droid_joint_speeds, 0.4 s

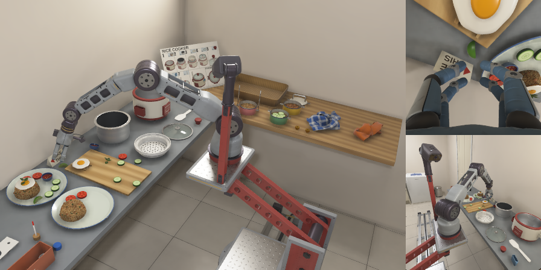R joints -31 53 71 4 33 -98, 940 423 67, 31 24 -92, -60 80 1, 25, tips 18 -20 147, 18 20 146, -18 20 146, -18 -20 147. Torso joints 436. Base. Camera -320 1442 1183, 37 -75 -55, -88 -47 4

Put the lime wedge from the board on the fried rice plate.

[0.01, 0.02, -0.02, 0.01, 0.00, -0.02, 0.80, 0.000, 0.000, 0.000, 0.000, 0.000, 0.000, 0.000, 0.000, 0.000, 0.000, 0.000, 0.000, 0.000, 0.000, 0.000, 0.000]
